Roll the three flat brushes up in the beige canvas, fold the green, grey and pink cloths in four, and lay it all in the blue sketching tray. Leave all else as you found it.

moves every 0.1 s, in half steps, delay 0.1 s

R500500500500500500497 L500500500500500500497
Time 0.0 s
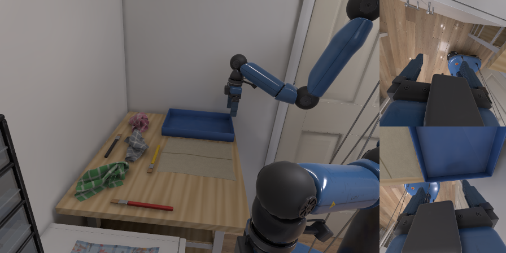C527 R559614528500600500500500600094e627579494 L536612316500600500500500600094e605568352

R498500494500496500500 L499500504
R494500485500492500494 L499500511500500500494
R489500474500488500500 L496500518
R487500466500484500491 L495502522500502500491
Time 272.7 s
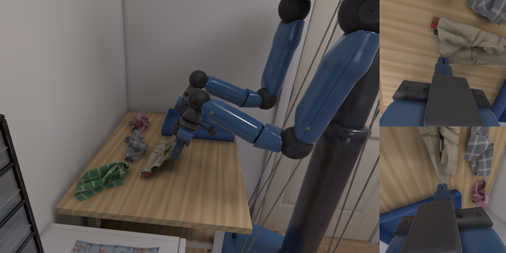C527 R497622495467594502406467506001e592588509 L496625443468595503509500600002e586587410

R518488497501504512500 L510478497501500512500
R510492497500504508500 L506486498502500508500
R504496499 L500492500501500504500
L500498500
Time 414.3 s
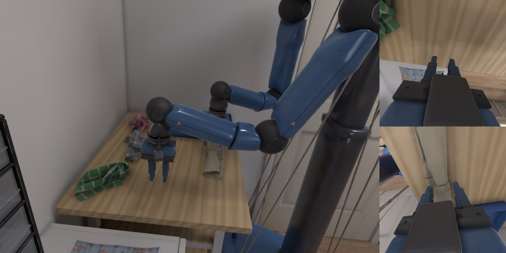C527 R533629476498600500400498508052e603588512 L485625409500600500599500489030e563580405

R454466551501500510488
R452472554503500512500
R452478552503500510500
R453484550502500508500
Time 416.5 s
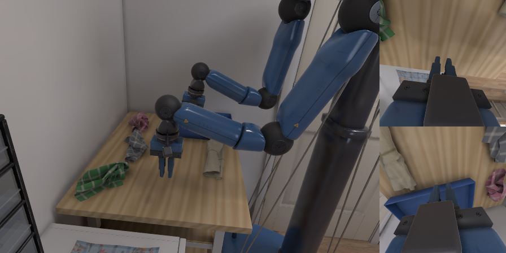C527 R508619503486599501401486509017e592588510 L491625416500600500599500489015e569582407

R532516481500500494500 L552502557
R534516481498502494496 L554502556502500499497
R532516481498502494500 L552504555
R530514480498502494500 L549504553
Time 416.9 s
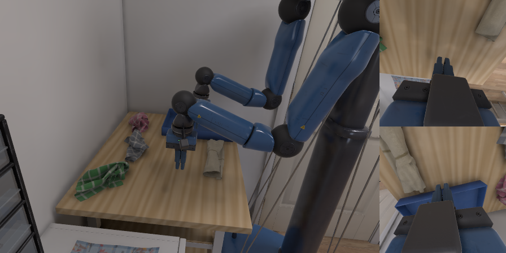C527 R515623499490600501401490510007e597588510 L502626428500600500599500490006e578585409

R530514480498500494500 L547504554
R528514482498500494500 L547506554
R530514482500500494500 L549510553
R530514480500500494493 L549512553500500500494
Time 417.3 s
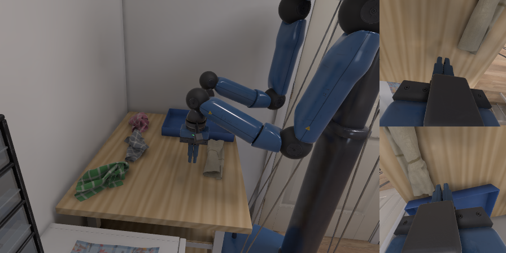C527 R522627495495600501401495511007e601588511 L513627440500600500599500490006e585586410

R528514482498500494500 L547512552
R528516482498500494500 L544514548
R527518485 L540518541
R521522486499500498500 L533522533
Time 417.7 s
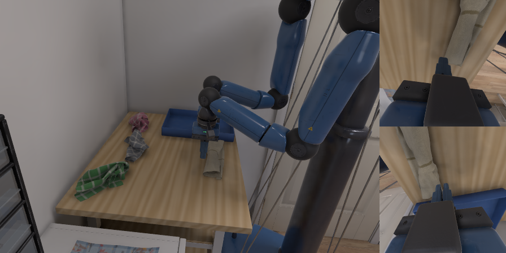C527 R529630491499600500401499511004e604588512 L523630452500600500599500490000e589587410

R518528489 L527526524
R514530492 L519530516
R507520496 L510520508
hold
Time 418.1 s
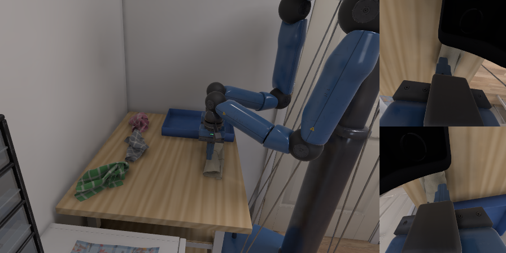C527 R533636488500600500401500511000e608588513 L529635458500600500599500490000e592587409

hold
hold
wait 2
R502502499 L500500500
L500502500
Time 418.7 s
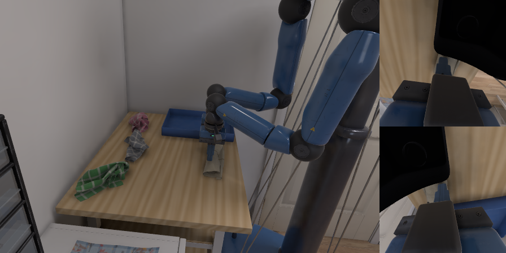C527 R533637488500600500401500511000e608588513 L530636458500600500599500490000e592587409

R500504500 L500504500
R500504500
R500502500 L500502500
R500502500 L500504500
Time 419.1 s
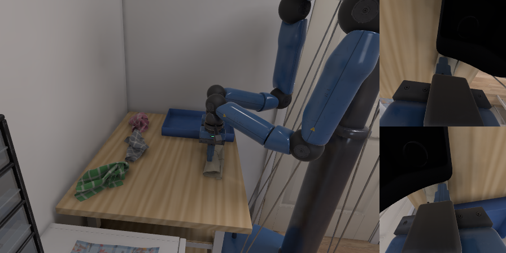C527 R533638488500600500401500511000e608588514 L530637458500600500599500490000e592587409

R500504500
R500504500 L500502500
L500504500
R500502500
